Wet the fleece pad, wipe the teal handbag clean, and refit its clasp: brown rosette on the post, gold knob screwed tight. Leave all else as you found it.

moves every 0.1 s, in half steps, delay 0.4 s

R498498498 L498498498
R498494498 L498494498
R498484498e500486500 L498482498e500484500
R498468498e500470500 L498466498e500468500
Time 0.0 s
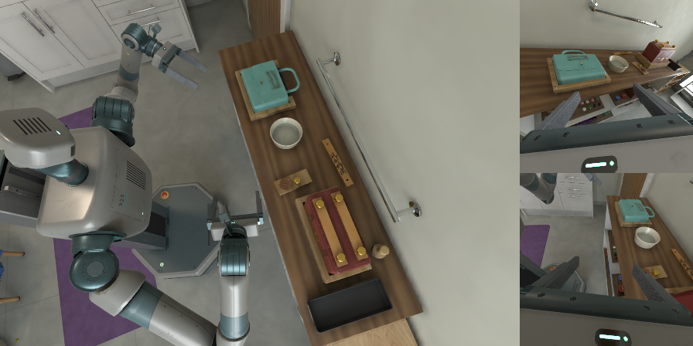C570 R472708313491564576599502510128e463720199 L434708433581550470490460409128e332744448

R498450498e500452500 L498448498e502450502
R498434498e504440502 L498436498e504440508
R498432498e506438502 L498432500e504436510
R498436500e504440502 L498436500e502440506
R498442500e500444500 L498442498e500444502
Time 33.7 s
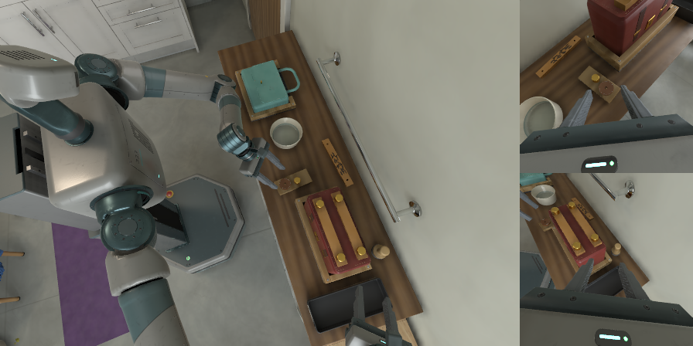C570 R567695239525577559592500461060e467647179 L508731335553582479463500407069e452713423

hold
hold
hold
L496498500
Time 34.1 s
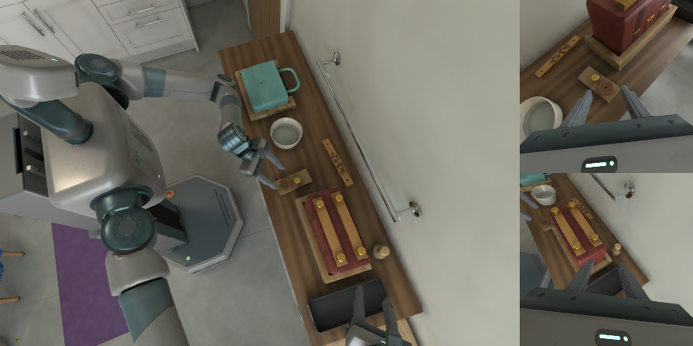C570 R567695239525577559592500461060e467647179 L508731335553582479463500407069e452713423

hold
hold
L508514498500500498493
L522532495500500498489
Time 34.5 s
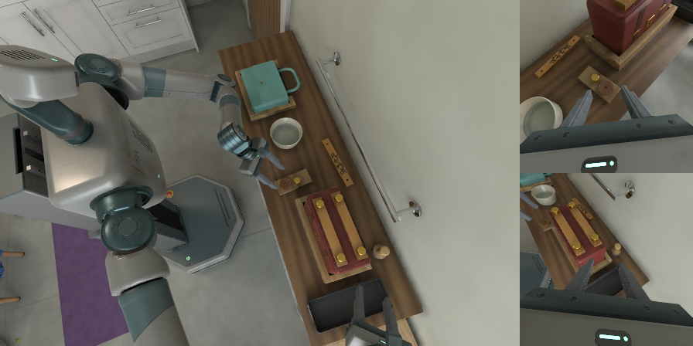C570 R567695239525577559592500461060e467647179 L508731335553582479463500407069e452713423

L530548491
L532552489
L530548489
L526540491
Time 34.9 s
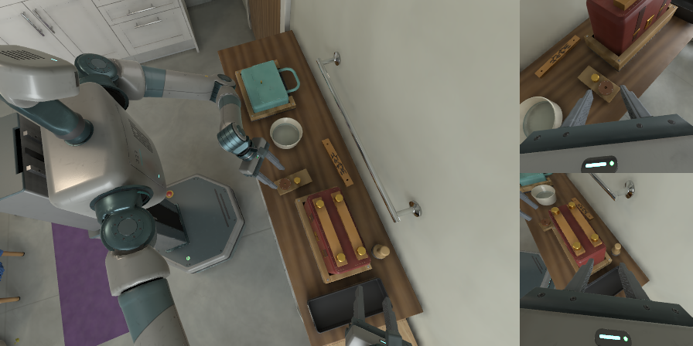C570 R567695239525577559592500461060e467647179 L508731335553582479463500407062e452713423

L516526495
hold
hold
hold
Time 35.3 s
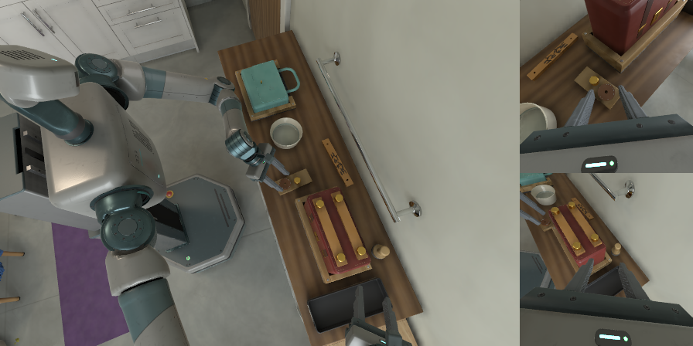C570 R567695239525577559592500461060e467647179 L513739333553582479463500407058e450715421

L498498502500500500460
L498498502500500500460
L498498500500500500460
L498498500500500500490
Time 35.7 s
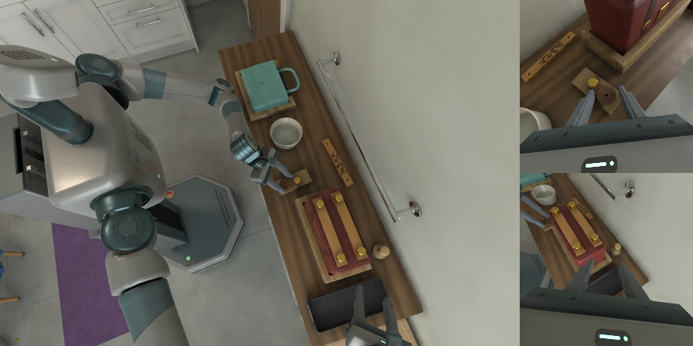C570 R567695239525577559592500461060e467647179 L515743332553582479463500407058e449716421

L498498500500500500490
L498498502500500500490
hold
hold
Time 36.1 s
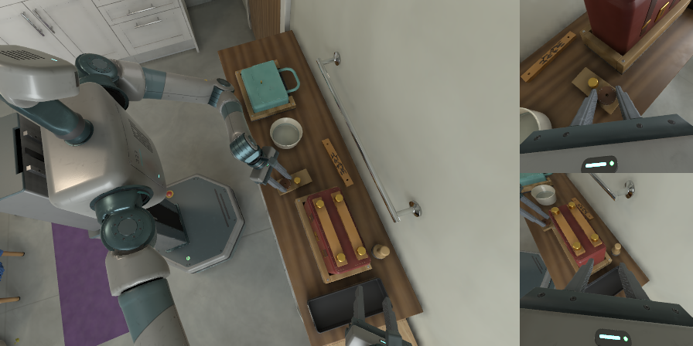C570 R567695239525577559592500461060e467647179 L515743332553582479463500407045e449716421

hold
hold
L498478504500498500500
L496460512
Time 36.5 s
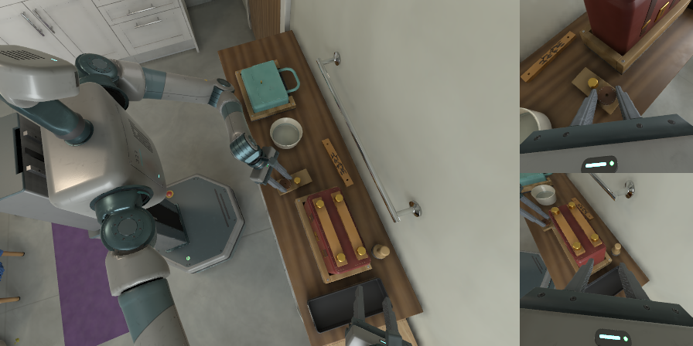C570 R567695239525577559592500461060e467647179 L515743332553582479463500407045e450716421

L489450534500494500500
L480454561500488500500
L471460593500482500500
L464464615500478500500e466488577
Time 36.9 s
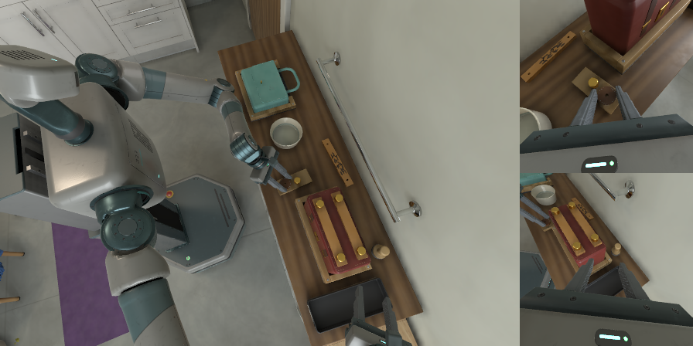C570 R567695239525577559592500461060e467647179 L515742332553582479463500407045e450716421

L460468627500476500500e467466599
L458472633500476500500e461460605
L458476633500476500500e453464603
L458480633500476500500
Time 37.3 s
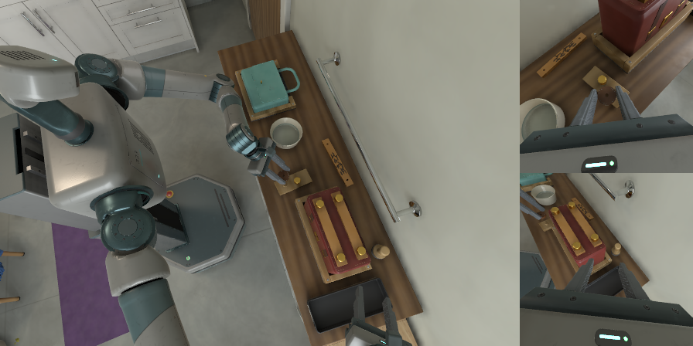C570 R567695239525577559592500461060e467647179 L513734342555582482469500405045e448713429

L458482633500476500500
L458486635502476500500
L458488637502474500500
L458490635502474500500
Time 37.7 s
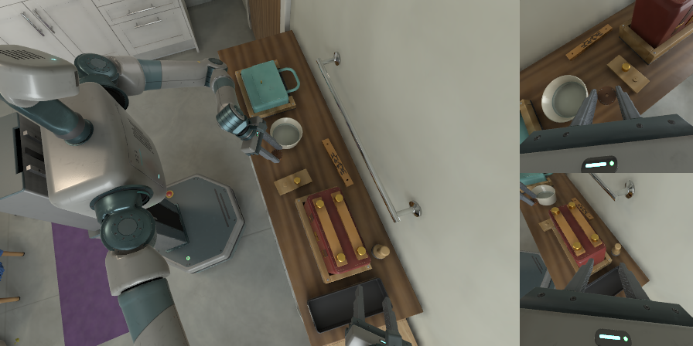C570 R567695239525577559592500461060e467647179 L507731361556582488480500402045e443709442

L456492635500474500500
L456492635500474500500
L456492635500476500500e400462575
L456492635500476500500e398456571
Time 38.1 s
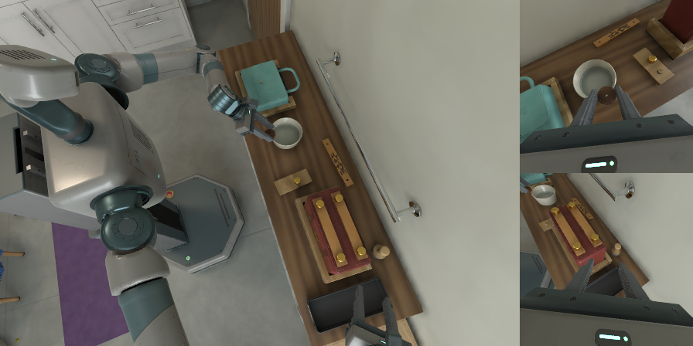C570 R567695239525577559592500461060e467647179 L500728385558582497496500400045e427706460

L456492635500476500500e394452567
L456492635500474500500e394452559
L456492635502474500500
L458492627502476500500
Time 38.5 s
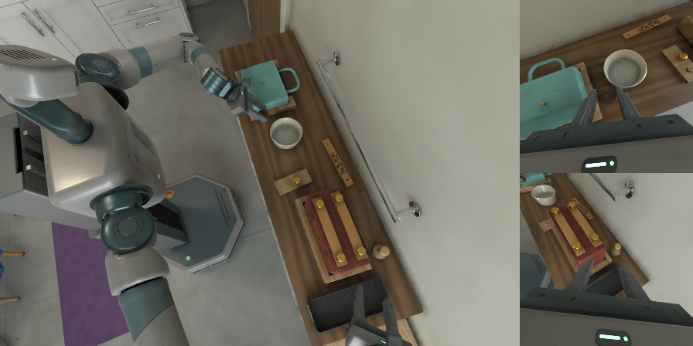C570 R567695239525577559592500461060e467647179 L494727407557582505510500400045e410700472

L465492607502480500500
L471494581500484500500
L482496549
L491498526
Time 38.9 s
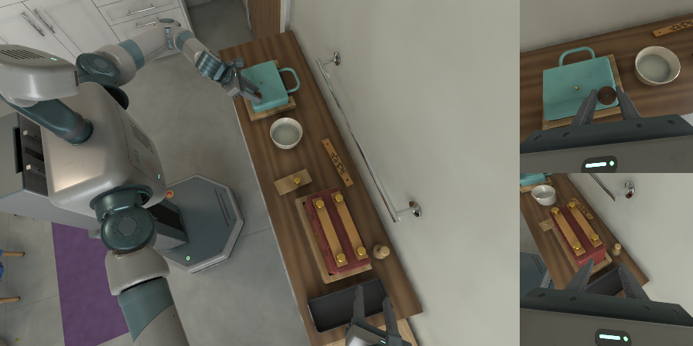C570 R567695239525577559592500461060e467647179 L488726426556582512522500402045e397695480

hold
L498498504
hold
hold
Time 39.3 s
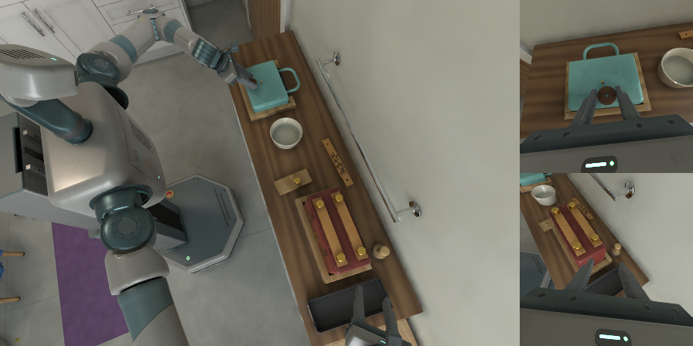C570 R567695239525577559592500461060e467647179 L483725441555582518531500405045e385689485

L512500506
L526502511
L543504517
L549504520
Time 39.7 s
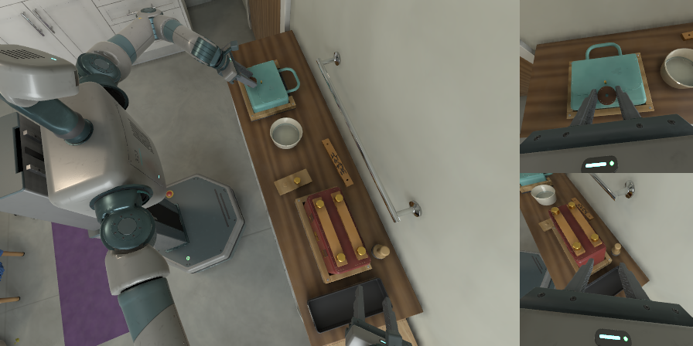C570 R567695239525577559592500461060e467647179 L483725442555582518532500405045e384688485

L543504517
L532502513
L516502506
L506504502
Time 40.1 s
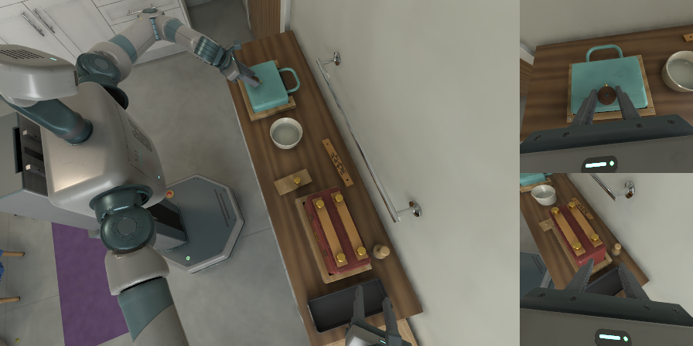C570 R567695239525577559592500461060e467647179 L488726444554582518532500405045e388689484

L500510502
L498514502
L498514502
L498512502
